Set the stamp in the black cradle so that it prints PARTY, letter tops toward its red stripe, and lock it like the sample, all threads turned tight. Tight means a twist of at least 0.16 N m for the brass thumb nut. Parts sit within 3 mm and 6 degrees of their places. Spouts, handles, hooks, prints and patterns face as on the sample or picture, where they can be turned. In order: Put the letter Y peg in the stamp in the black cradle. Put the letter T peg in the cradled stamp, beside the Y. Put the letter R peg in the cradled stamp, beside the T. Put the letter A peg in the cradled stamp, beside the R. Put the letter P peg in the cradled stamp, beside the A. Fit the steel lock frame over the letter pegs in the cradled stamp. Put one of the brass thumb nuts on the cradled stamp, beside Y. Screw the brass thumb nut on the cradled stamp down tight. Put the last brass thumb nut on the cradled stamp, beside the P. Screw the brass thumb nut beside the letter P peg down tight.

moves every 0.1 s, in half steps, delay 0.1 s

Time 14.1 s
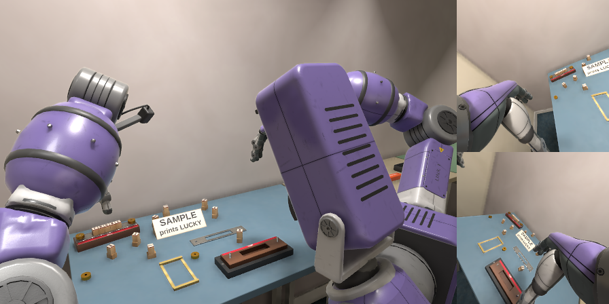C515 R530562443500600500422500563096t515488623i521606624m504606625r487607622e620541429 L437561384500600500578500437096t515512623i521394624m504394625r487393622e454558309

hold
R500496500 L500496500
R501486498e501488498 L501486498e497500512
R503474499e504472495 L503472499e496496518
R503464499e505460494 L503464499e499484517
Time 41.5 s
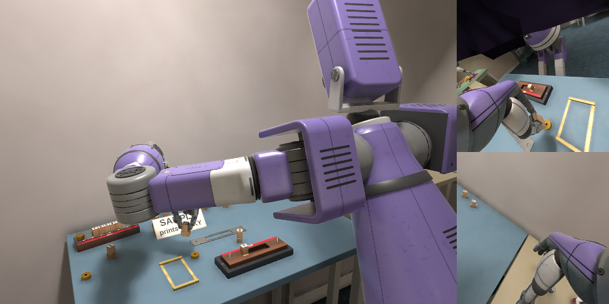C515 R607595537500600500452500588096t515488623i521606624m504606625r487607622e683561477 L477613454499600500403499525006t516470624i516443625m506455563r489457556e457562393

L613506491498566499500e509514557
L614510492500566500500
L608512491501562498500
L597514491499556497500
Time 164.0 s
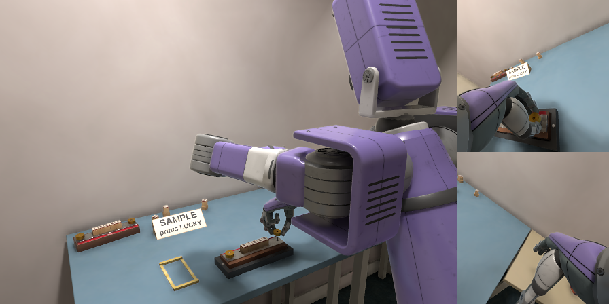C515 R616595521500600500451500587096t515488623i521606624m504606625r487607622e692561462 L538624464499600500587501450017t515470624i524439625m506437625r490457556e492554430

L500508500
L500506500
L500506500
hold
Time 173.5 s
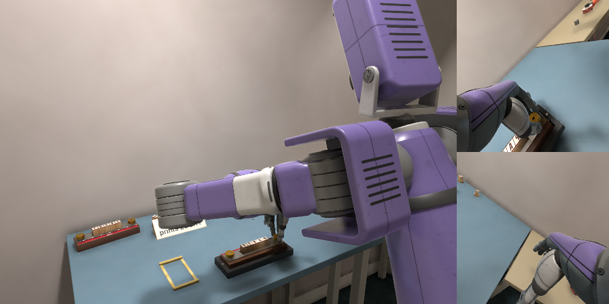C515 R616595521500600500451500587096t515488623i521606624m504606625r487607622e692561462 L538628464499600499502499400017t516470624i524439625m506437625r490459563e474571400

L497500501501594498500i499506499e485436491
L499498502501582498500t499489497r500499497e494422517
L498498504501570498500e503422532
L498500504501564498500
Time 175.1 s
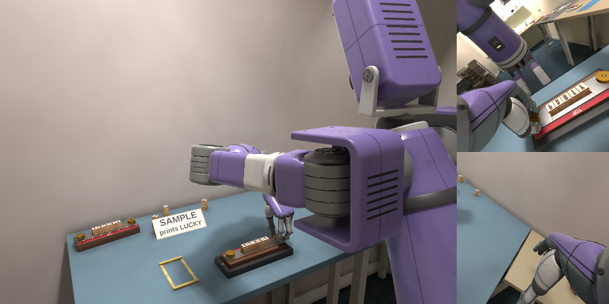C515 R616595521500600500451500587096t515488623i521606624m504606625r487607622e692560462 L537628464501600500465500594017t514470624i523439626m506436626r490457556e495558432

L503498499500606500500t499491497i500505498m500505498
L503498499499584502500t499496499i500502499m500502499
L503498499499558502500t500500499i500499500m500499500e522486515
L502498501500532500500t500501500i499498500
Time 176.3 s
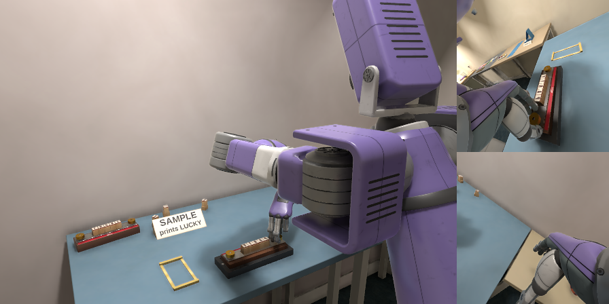C515 R616595521500600500451500587096t515488623i521606624m504606625r487607622e692561462 L538627464501600500537500593031t514476624i523430626m506430625r490458561e502555438

L498492499500426500500r500501504e475506484
L498498499500404500500e462508473
L500500500500396500500
L500500500500396500500e445510452
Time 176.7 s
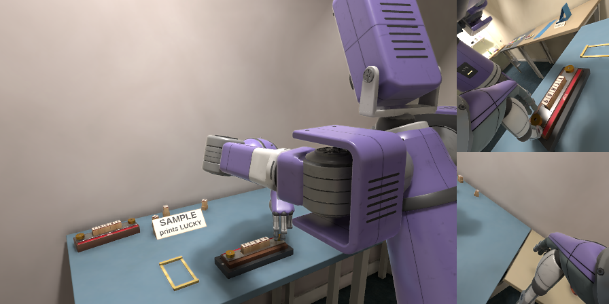C515 R616595521500600500451500587096t515488623i521606624m504606625r487607622e692561462 L537625464500600500487500599031t514476624i523430626m506431625r490459565e497556434

L500500500498394499500
L500500500501396498500e438502433
L498500499501396498500
L498500499500394500500e442492422
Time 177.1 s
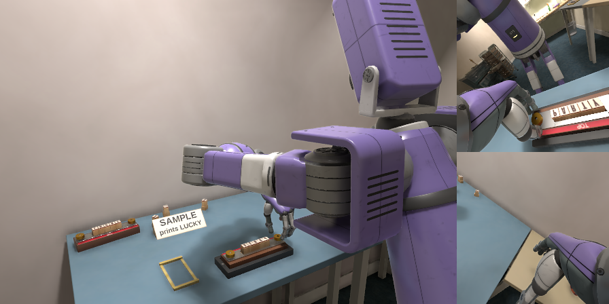C515 R616595521500600500451500587096t515488623i521606624m504606625r487607622e692561462 L537625464500600500415500552031t514476624i523430626m506431625r490459566e481558418

L501500498500394500500
L501500498501400498500e458474429
L500500500503414499500
L500500500502426501500e485452471
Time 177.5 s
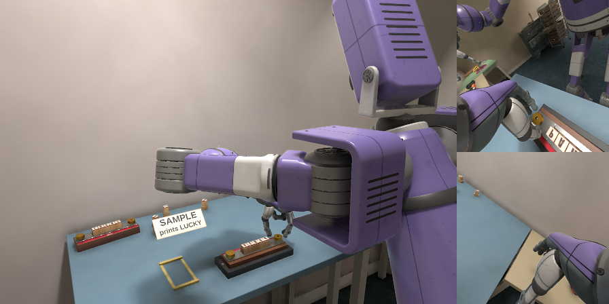C515 R616595521500600500451500587096t515488623i521606624m504606625r487607622e692561462 L537625464500600499403500477031t514476624i523430626m506431625r490459566e473553404

L500500500500432500500
L501498498501440498500e499454493
L502498496501444498500
L504500497498446499500
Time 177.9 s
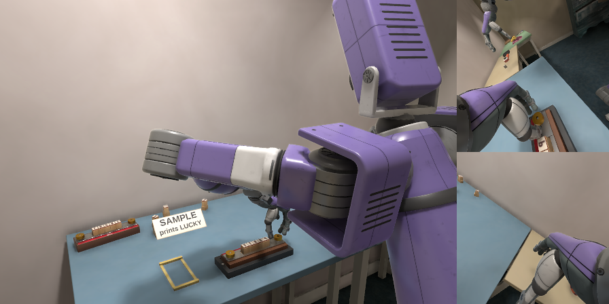C515 R616595521500600500451500587096t515488623i521606624m504606625r487607622e692561462 L537625464500600500425500434031t514476624i523430626m506431625r490459566e472544401

L502502501498440499500
L499500502500424500500
L496498503502414501500
L498498504502404501500e519556531
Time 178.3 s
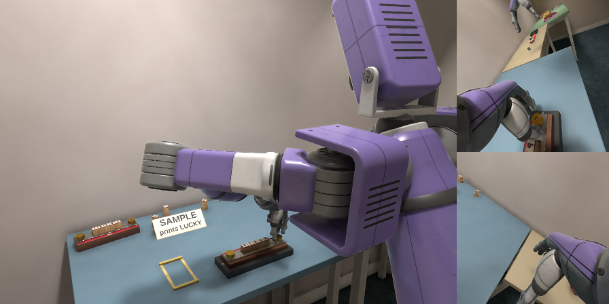C515 R616595521500600500451500587096t515488623i521606624m504606625r487607622e692561462 L537625463500600499467499406031t514476624i523430626m506431625r490459566e471556399

L501500503502398501500
L501500503500394500500e548552576
L500502500499398502500
L500508500499422502500e552538564
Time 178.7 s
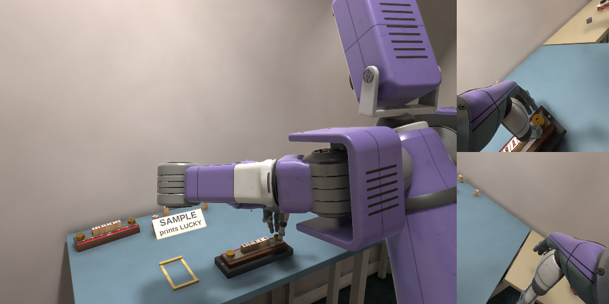C515 R616595521500600500451500587096t515488623i521606624m504606625r487607622e692560462 L537625464501600500541500409031t514476624i523430626m506431625r490459566e480567413

L503514499499448502500t501497500i500504500m501503500e538528542
L500512500499474502500t501495500i500506500m501505500
Lm500505500
L500502500t500501500i500506500m500505500
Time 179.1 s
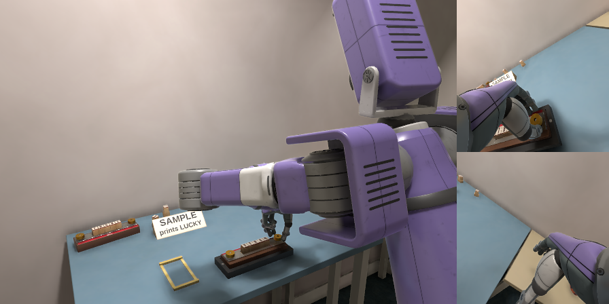C515 R616595521500600500451500587096t515488623i521606624m504606625r487607622e692561462 L537627464501600501569500427025t515474624i523434626m507434625r490459566e485571418

L500502500499504502500t500501500i500506500m500505500
L500502500499518502500i500506500m500505500
L501500498500536500500i500501499m500505500
L501500498500566500500t500496499i500503499m500501499e458464454
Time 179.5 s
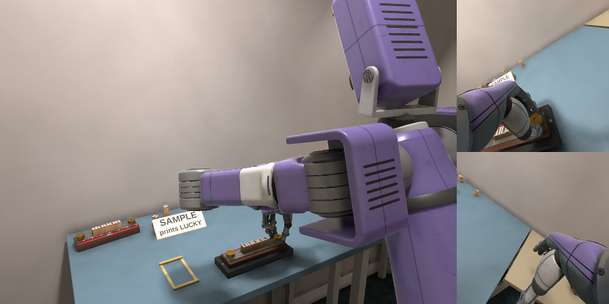C515 R616595521500600500451500587096t515488623i521606624m504606625r487607622e692561462 L537627464500600500562500421021t515475625i524439626m506439626r490459566e482570416

L501502498498592499500t500491498i499504498m500502498r500500499
L501500498498602499500t500487497i499507498m500504498r500500497e450448428
L501500498501604498500
L499500497499604497500i499508498m500505498r500500497e473438454
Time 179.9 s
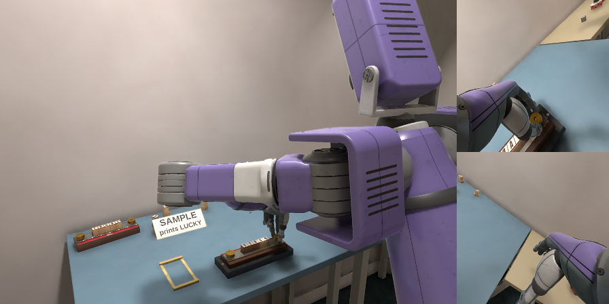C515 R616595521500600500451500587096t515488623i521606624m504606625r487607622e692561462 L538628464499600499498499400018t516472624i524439626m507439625r490459564e472559402

L499500497499600497500t500490498r500500497
L498500499501578498500t500491498e502426510
L500500500501554498500m499507497r500499497
L500500500498542499500
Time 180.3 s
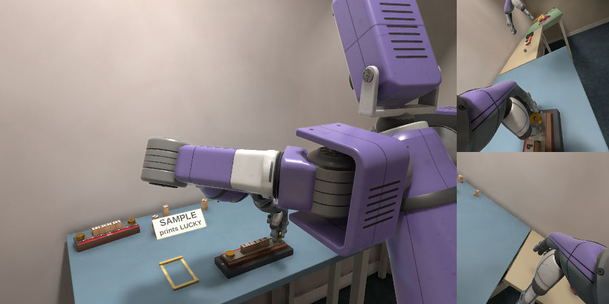C515 R616595521500600500451500587096t515488623i521606624m504606625r487607622e692561462 L538628464500600500437500422018t515472624i524439626m507439625r490459561e472544402

L498500499498540499500m500506498r500499497e520450532
L497500501500540500500e507492512
Re500506500 L497500501501548503500e491552491
L498500499500560500500r500499498e488586488
